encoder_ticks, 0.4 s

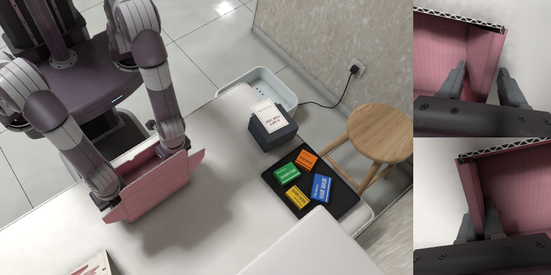R joints -13 30 16 106 -1 28 12, 425 -106 717, -1 -1 -100, -2 100 -1, 13. L joints -12 25 22 105 0 28 13, 415 111 724, -1 0 -100, -3 100 0, 53. Torso joints 520. Base. Camera 843 -113 1754, -37 30 -88, 60 80 2
1900,2391,2233,3253,2040,2367,2189,13,1910,2330,2297,3247,2053,2369,2200,53,520,0,0,2048

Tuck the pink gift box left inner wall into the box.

1902,2395,2236,3254,2044,2360,2183,9,1908,2332,2295,3244,2048,2373,2206,0,519,0,0,2048
